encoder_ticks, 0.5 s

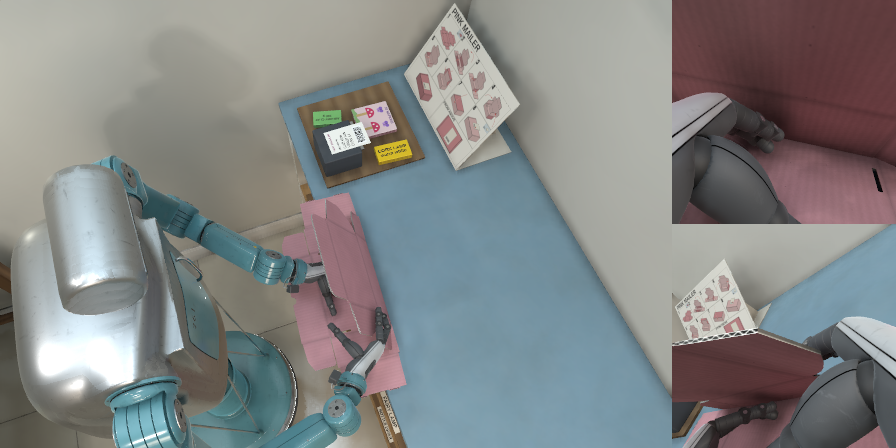R joints 3 20 -8 100 84 -46 21, 446 -100 108, -2 98 -20, 99 -1 -13, 96, tips 15 -12 123, 21 105 125, 6 107 125. L joints 13 15 -49 99 -25 -43 109, 460 -9 22, 36 -69 -63, -91 -42 -6, 96, tips 15 12 123, 21 -106 124, 5 -104 126. Torso joints 389. Base. Camera 329 -442 1354, 11 43 -90, 94 -33 -4
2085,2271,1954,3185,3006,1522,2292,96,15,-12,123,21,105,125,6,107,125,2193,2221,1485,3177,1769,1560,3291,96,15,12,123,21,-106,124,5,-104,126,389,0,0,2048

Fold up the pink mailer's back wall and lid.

2325,2223,1902,2852,3006,1452,2347,96,15,-12,123,22,106,124,3,104,126,2200,2221,1480,3159,1809,1558,3288,87,15,12,123,21,-105,124,-4,-94,128,389,0,0,2048
